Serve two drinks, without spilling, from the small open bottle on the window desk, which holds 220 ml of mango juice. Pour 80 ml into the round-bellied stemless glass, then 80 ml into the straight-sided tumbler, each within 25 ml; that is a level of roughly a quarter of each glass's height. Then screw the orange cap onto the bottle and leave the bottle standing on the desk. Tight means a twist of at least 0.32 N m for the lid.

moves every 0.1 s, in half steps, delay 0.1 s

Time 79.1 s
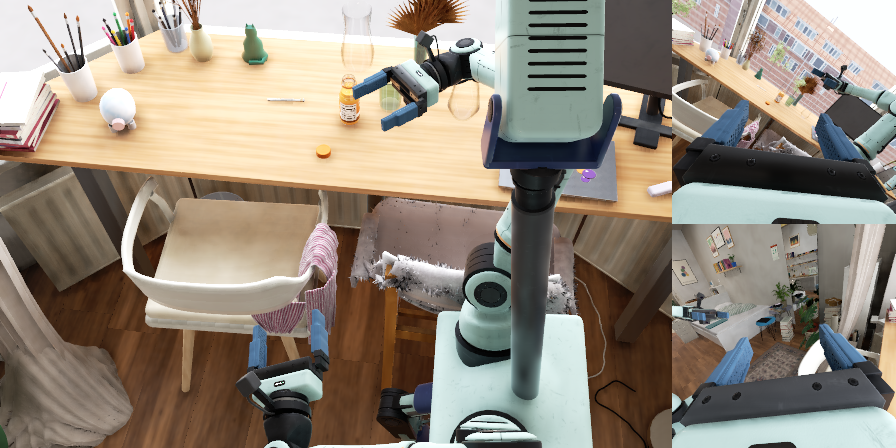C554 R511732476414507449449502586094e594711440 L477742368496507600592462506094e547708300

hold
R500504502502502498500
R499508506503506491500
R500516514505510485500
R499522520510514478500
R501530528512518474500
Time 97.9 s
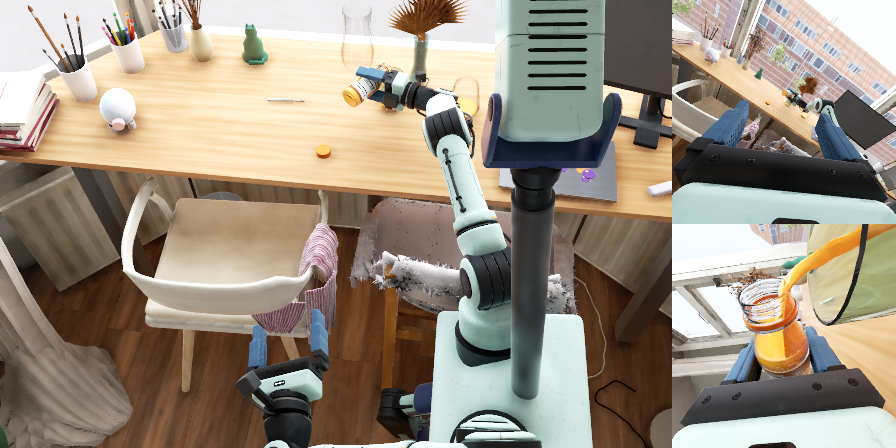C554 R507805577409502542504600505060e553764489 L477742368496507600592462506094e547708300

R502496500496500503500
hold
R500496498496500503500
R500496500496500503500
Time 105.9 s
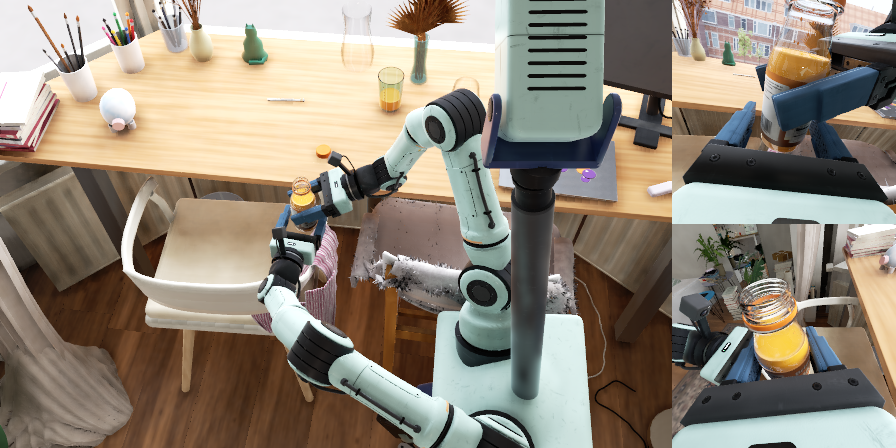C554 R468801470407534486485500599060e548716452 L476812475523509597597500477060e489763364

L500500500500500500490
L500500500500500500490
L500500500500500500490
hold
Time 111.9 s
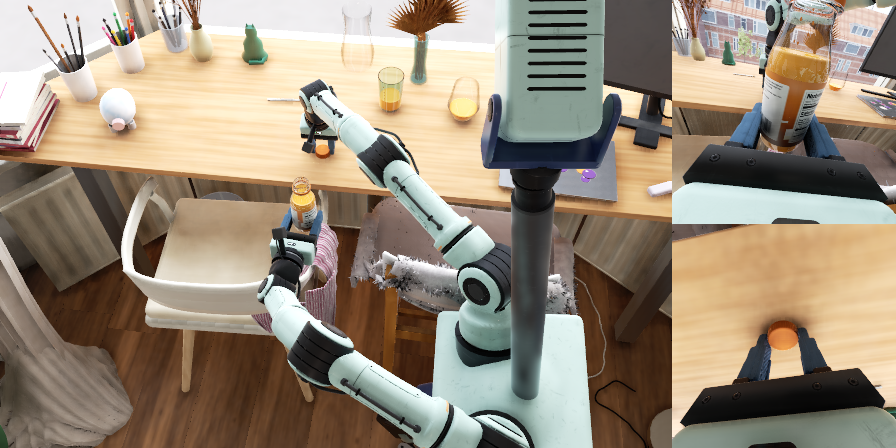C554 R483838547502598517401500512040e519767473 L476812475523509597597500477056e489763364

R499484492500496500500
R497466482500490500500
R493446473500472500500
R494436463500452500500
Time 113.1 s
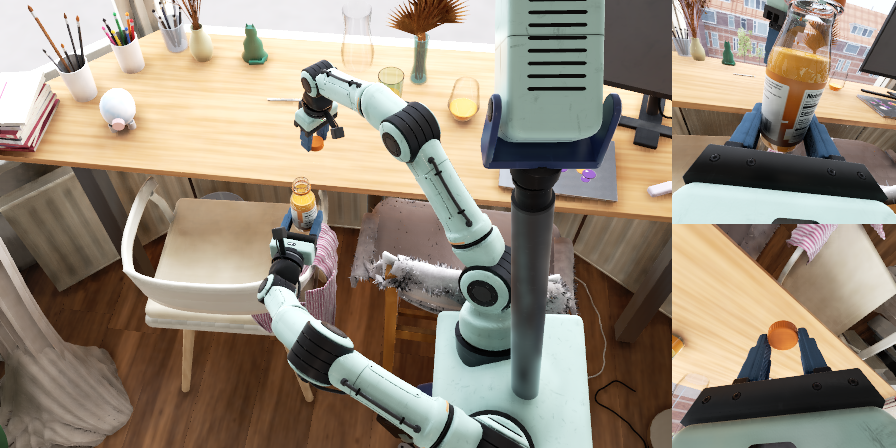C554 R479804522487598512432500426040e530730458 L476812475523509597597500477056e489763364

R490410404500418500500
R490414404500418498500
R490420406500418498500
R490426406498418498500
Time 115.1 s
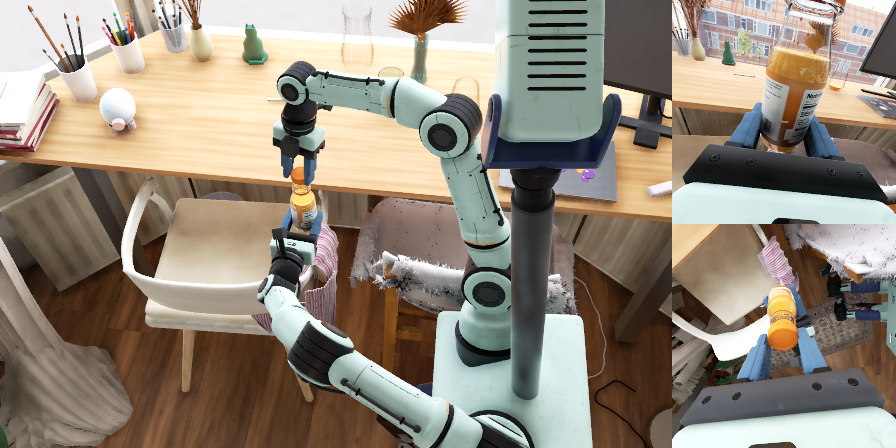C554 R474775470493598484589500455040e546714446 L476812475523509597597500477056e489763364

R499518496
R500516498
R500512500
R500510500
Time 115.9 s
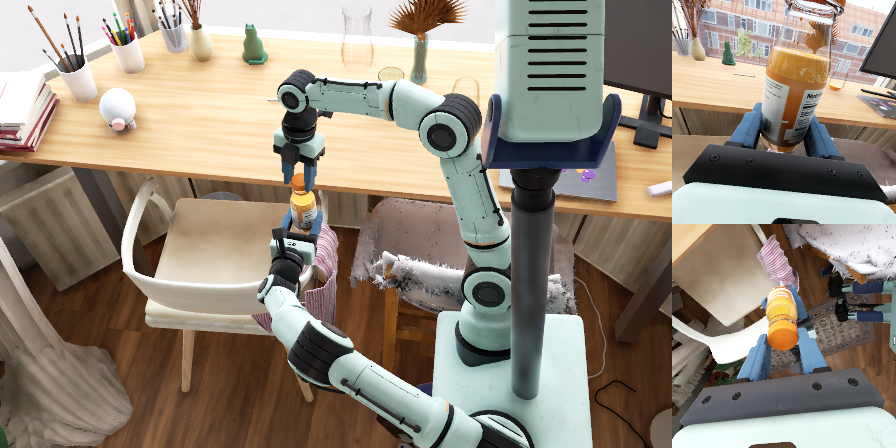C554 R474780469493598484589500455040e546714446 L476812475523509597597500477056e489763364

R500510500
hold
hold
R500504500500520500500
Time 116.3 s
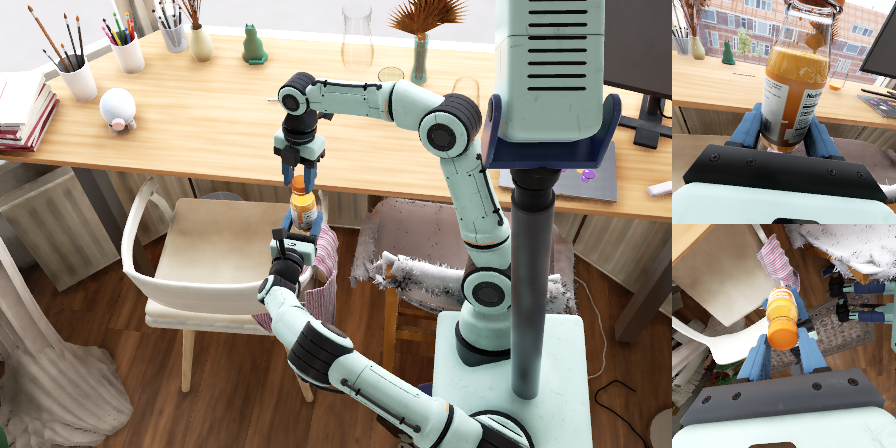C554 R474781469492598484589500455040e546714446 L476812475523509597597500477056e489763364

R498504500500540500500
R498504500500566500500
R498504502500582500500
R498504502500592498500
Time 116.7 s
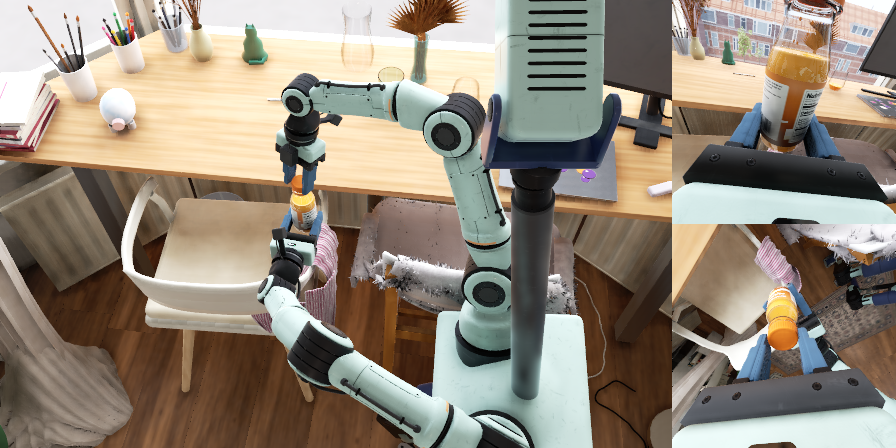C554 R474781470488598487574500433040e548713446 L476812475523509597597500477056e489763364

R499504504500594498500
R499504504500594498500
R499504504500594500500
R501504504500596500500
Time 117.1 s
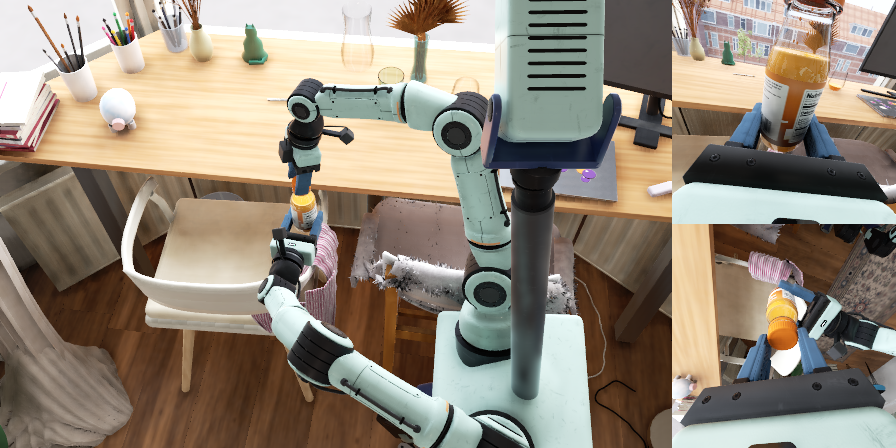C554 R473781470483598495527500404040e551712445 L476812475523509597597500477056e489763364

R501504504500596500500
R501506506500596498500
R503504506500596498500
R503504504500596498500
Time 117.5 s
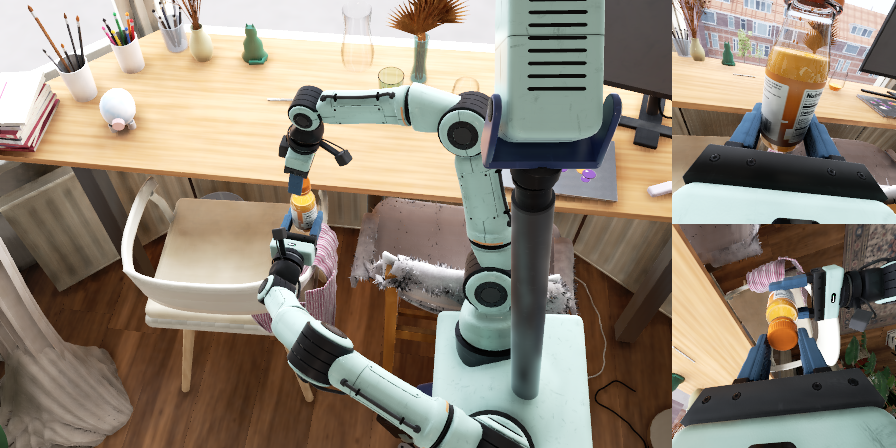C554 R473781471483598505470500405040e553711444 L476812475523508597597500477056e489763364

R505504503500596500500
R505506503500596500500
R507506503500596500500
R504504501500594498500
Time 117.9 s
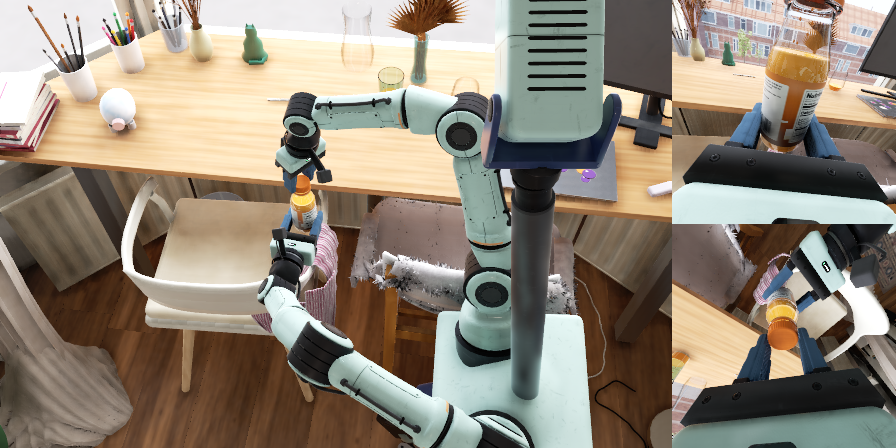C554 R474781472489598513422500437040e552711444 L476812475523508597597500477056e489763364

R506504501500594498500
R506504501500596498500
R506504499500596500500
R506504499500596498500
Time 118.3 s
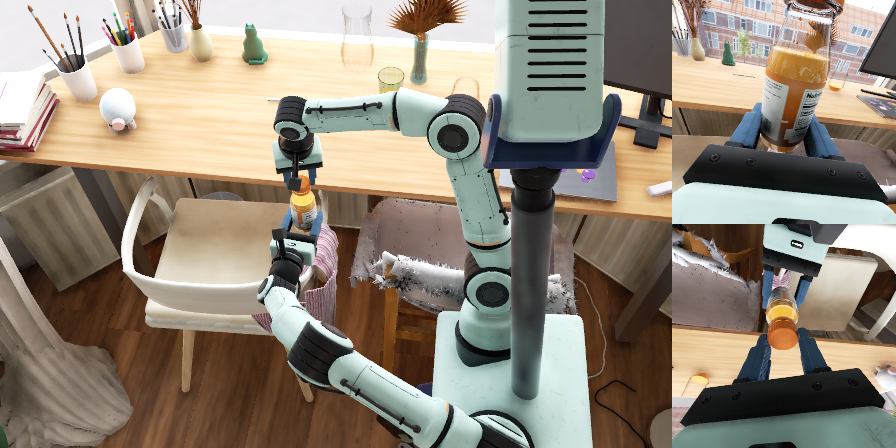C554 R475781473498598517401500489040e548712444 L476812475523508597597500477056e489763364

R506504497500596498500
R506504497500596498500
R506504497500596500500
R505504495500596500500
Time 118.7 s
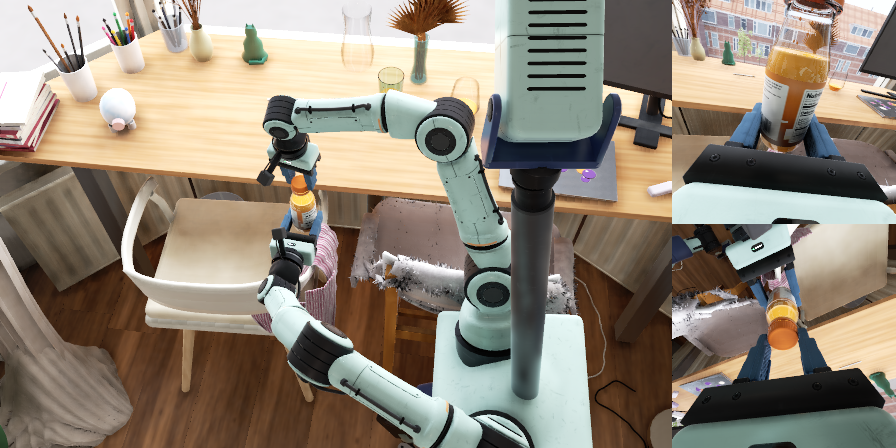C554 R476782472508599515411500546040e543714444 L476812475523508597597500477056e489763364

R505504495500596498500
R505504493500596498500
R503504493500596498500
R503504493500594498500
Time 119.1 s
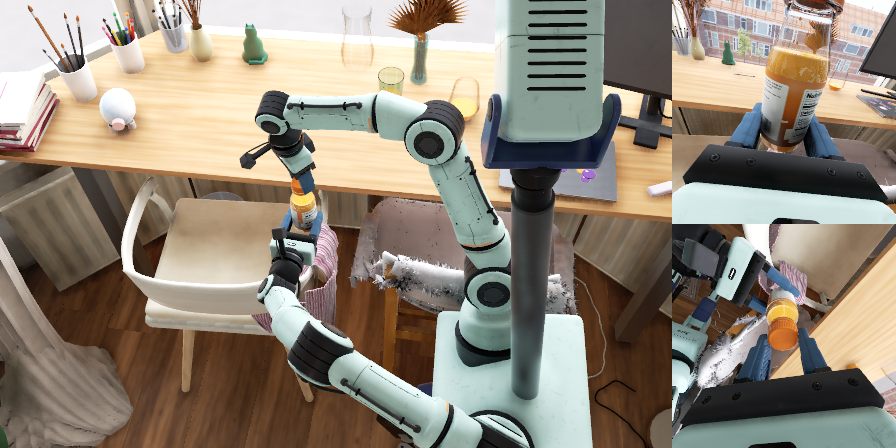C554 R476782472515599508451500587040e539716444 L476812475523509597597500477056e489763364

R501504494500592498500
R501502494500578498500
R501502494502562500500
R501502496502550500500
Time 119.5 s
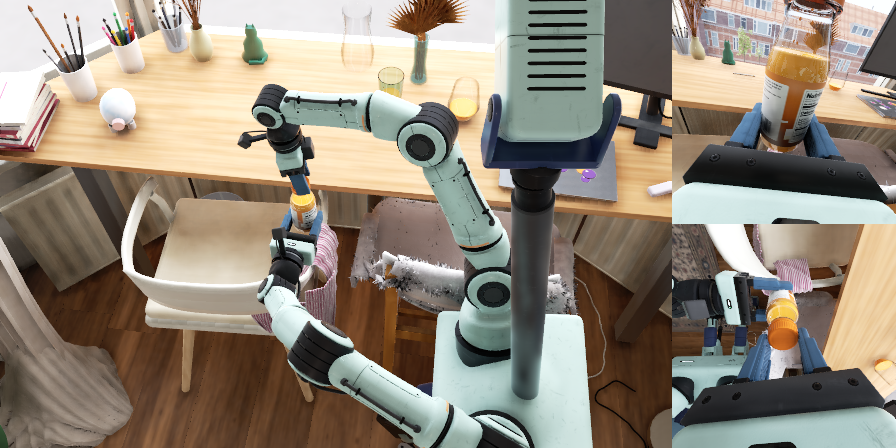C554 R476782471517599500500500600040e536717444 L476812475523509597597500477056e489763364

R501504496500544498500e490500488
R499506496500542498500e481498473
R499504496500538498500e474496458
R499502496500536500500e471496452
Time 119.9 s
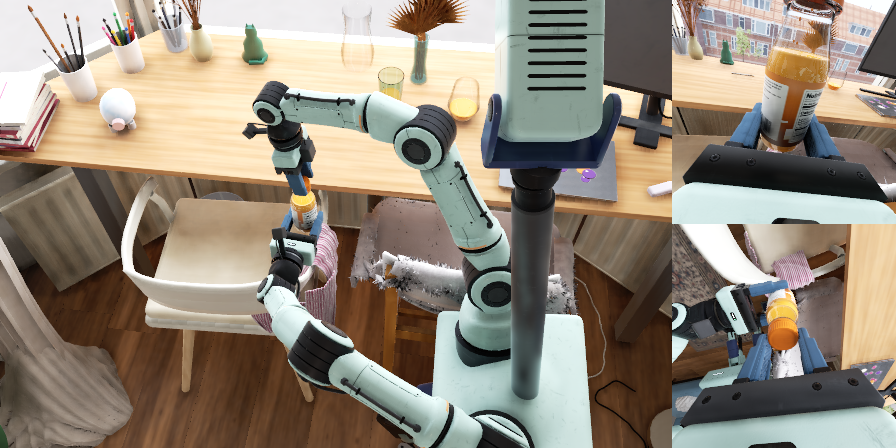C554 R477782471517598495526500597040e535717443 L476813475524509597597500476056e489763364

R499502496500534500500e469498451
R500502498500534500500e467500451
R497502496500538500500e460506446
R497502496500544500500e453514439
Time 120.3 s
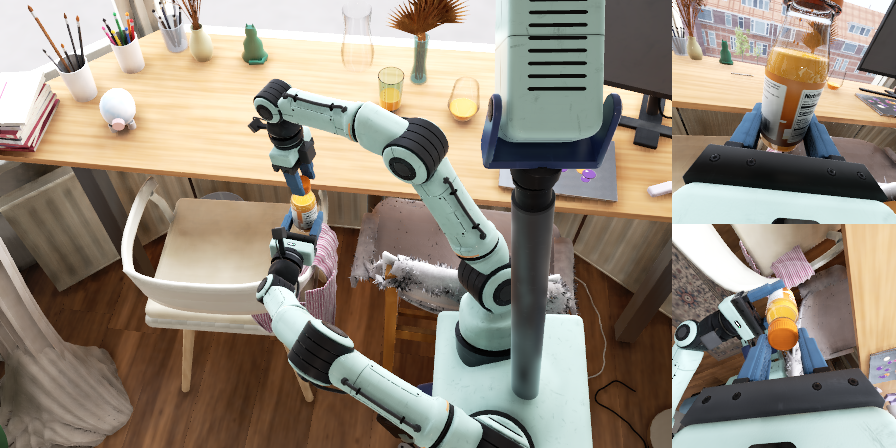C554 R477782470516598492544500590040e530717434 L476812475525509596597500475055e489763364

R497502494500544500500e449520440
R497502496500540500500e452522447
R497502496500528500500
R497502496
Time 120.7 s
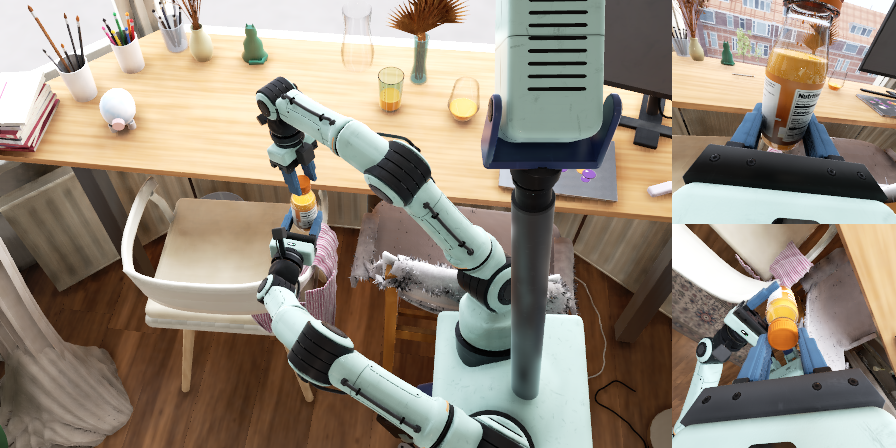C554 R476782470514598489563500577040e522719425 L476812475524509597597500476054e489763364

hold
L498498500500496500490
hold
hold
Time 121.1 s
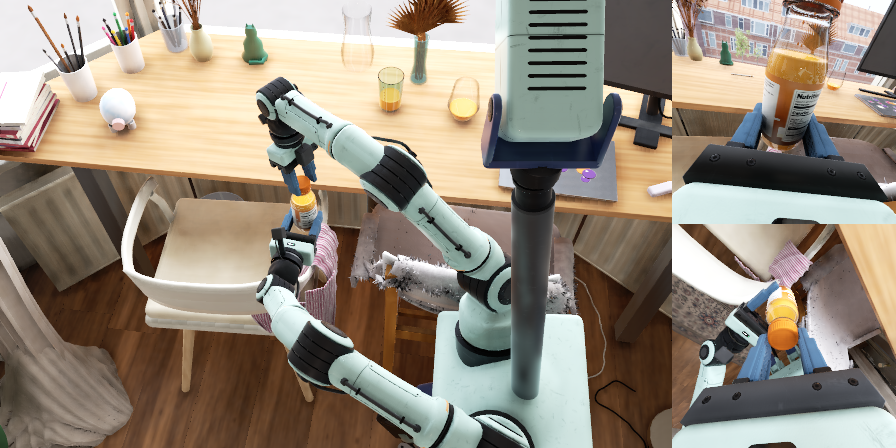C554 R476782470514598489565499576040e520720423 L476812475525509597597500475054e489763364

L498498502
hold
hold
L498498502500496500540
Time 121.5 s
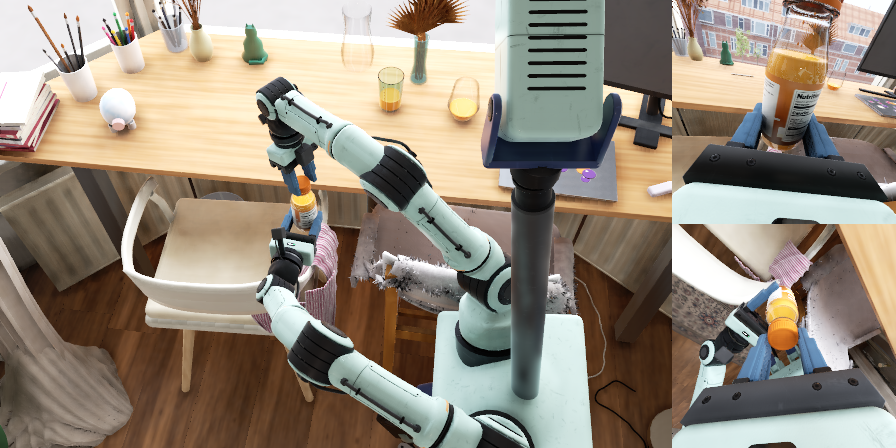C554 R476782470514598489565499576040e520720423 L476812475525509597597500475054e489763364

hold
hold
hold
hold
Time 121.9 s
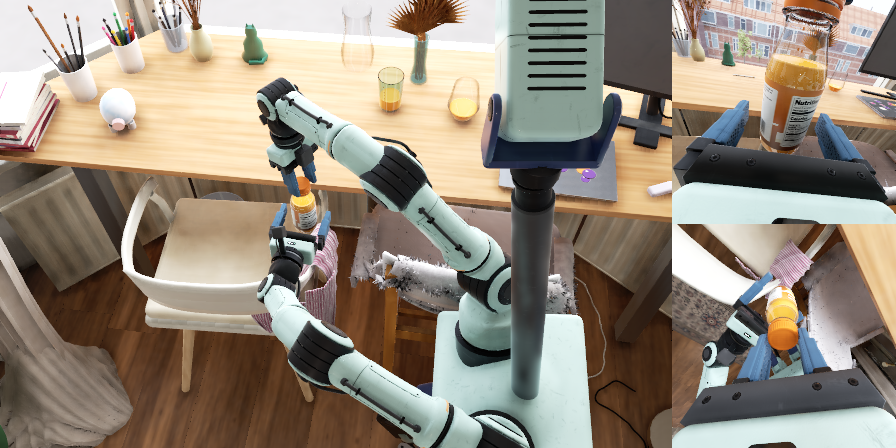C554 R476783470513598488567500574040e520720423 L476812476523508597597500477094e489763364

hold
L497500482
R500498502500498500500e495504497 L492498463
R507500515500490500500e489508498 L485494438
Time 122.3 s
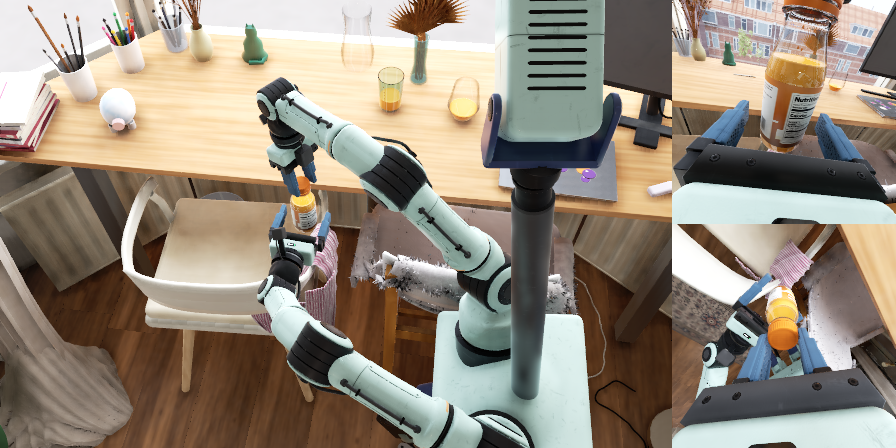C554 R476782470513598488567500575040e520720423 L476812474523509597597500477094e489762363

R514502532500478500500e487512504 L482494422498500500500
R524504559500462500500e490512524 L483490412488500502500
R534506579500452500500e497512543 L489488411477502506500
R544506600500444500500e504512558 L497486423467502508500
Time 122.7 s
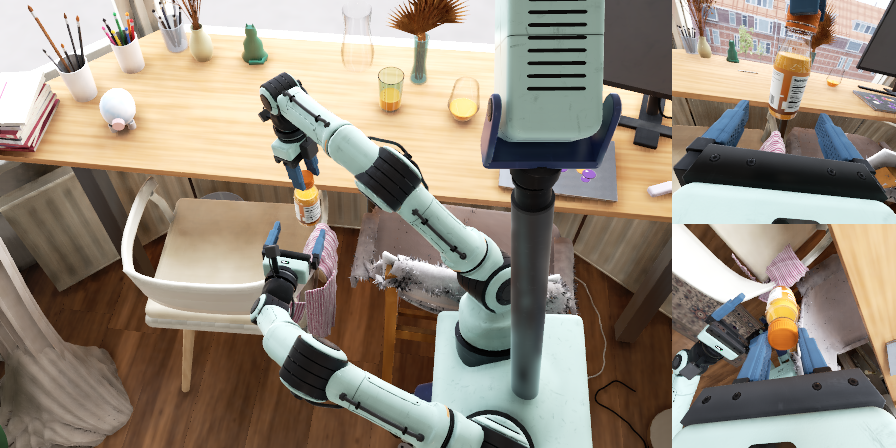C554 R479783477515598491554500584040e518722424 L473810460522512597597500477094e486756355

R550508611500442502500e509514565 L503486435461502509500
R553512617500440502500e514514571 L505486444459500509500
R553514619500442502500 L505488446459500511500
R553514617502442500500 L505488448461500511500
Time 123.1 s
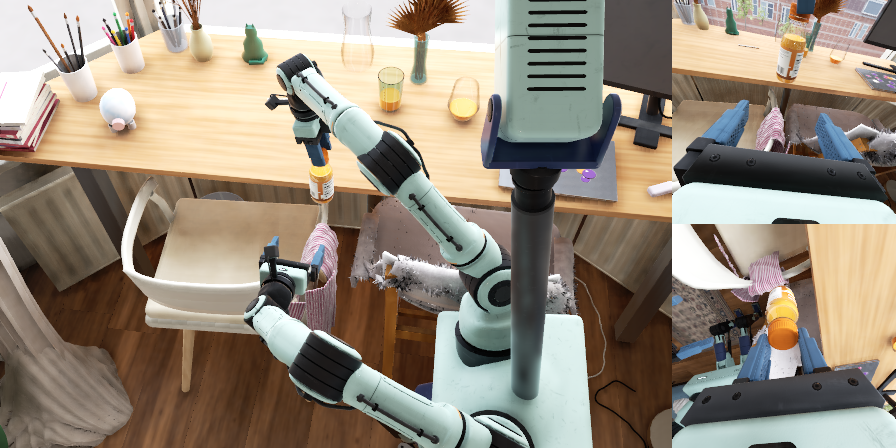C554 R487785496517598496521500598040e519725435 L473808448522535591597500477094e492741348

R553518617502442500500 L504488453465500508500
R554522614502440500500 L501488461471500507500
R554530612500438500500 L501492471479500506500
R552538611500434502500 L501496484487500504500
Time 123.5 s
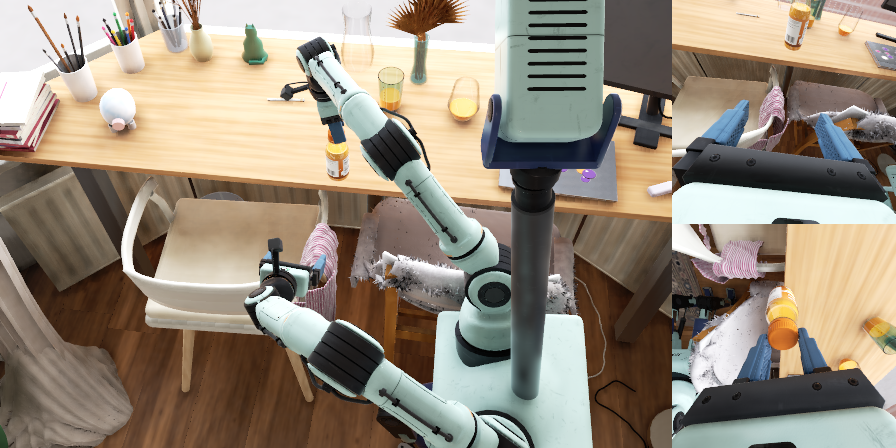C554 R496789517518598502486500599040e521730447 L474806441519554582597500477094e500730346

R546546604500432500500
R537552585500444500500
R527552560500460500500
R514544534
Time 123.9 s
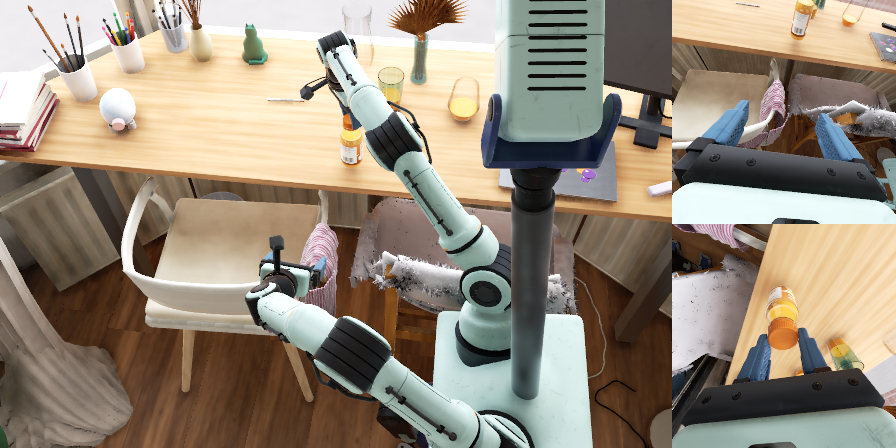C554 R504798534515598508451501587040e523737459 L474806439518557580597500477094e503728346

R506532513
R501520504
R500514498
hold
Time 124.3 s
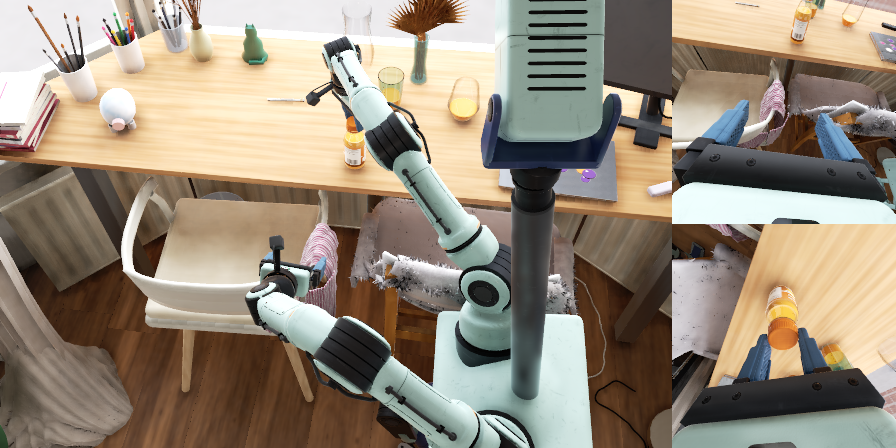C554 R505803537515598509446500584040e523740462 L474806439519557580597500477094e503728346

R500502498
hold
R500502500500500500500
hold
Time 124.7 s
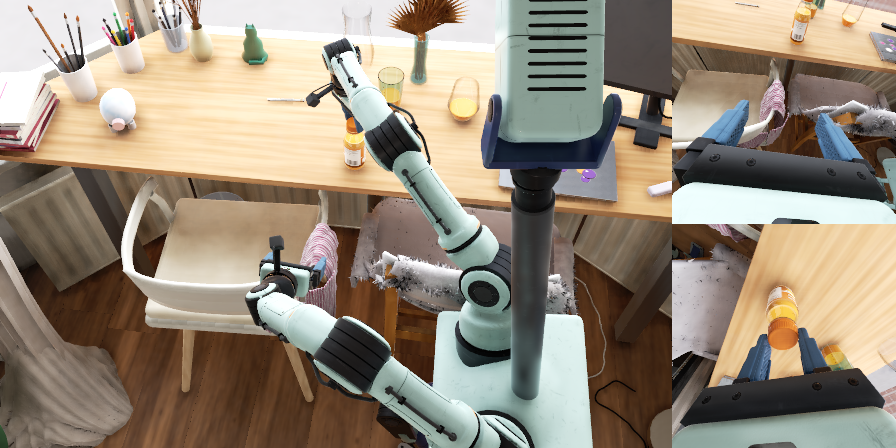C554 R505804537515598509446500584040e523740461 L474806439519557580597500477094e502728346

hold
R500504500500500500536
hold
hold
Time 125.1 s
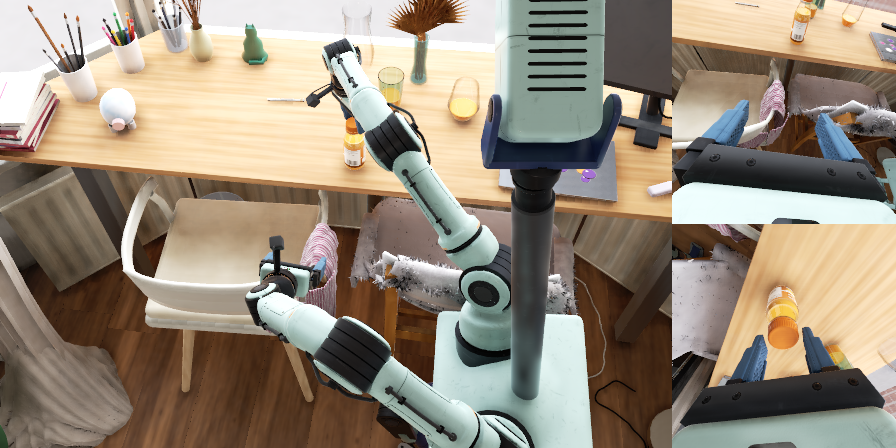C554 R506804537515598510446500584066e523740461 L474806439519557580597500477094e502728346

hold
R500496500
R500482500
R500462500
